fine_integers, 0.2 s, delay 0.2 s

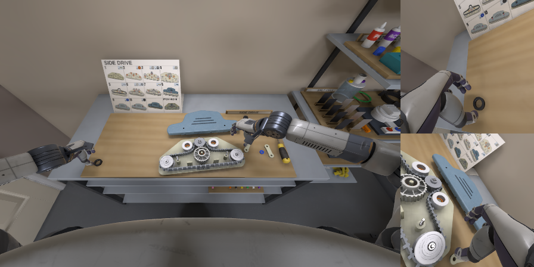R 505 -185 104, 0 0 -100, 83 56 0, 62, tips 15 8 124, 24 85 126, 6 86 125, -10 40 66, -21 39 59. L 420 493 76, 0 -1 -100, -91 -42 0, 48, tips 15 -15 124, 24 -78 125, 6 -78 125, -10 -40 67, -21 -39 59. Base. Head 0 54. Camera 123 0 676, 58 0 -81, 0 -100 0
50455,-18488,10366,14753,27690,-39,6246,1519,820,12423,2388,8548,12554,618,8584,12522,-1011,4006,6615,-2115,3947,5934,42016,49276,7616,26467,-16827,41,4786,1480,-1531,12414,2373,-7817,12542,603,-7819,12531,-993,-4000,6651,-2079,-3887,5939,0,0,0,-8,9506

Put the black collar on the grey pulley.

50629,-22592,9893,10152,29761,-41,6226,1490,782,12426,2406,8521,12555,621,8565,12520,-1019,3995,6561,-2079,3952,5943,42020,49292,7593,26469,-16825,39,4759,1450,-1538,12435,2394,-7844,12466,679,-7844,12514,-1000,-4007,6672,-2057,-3885,5865,0,13,-2,-27,9503
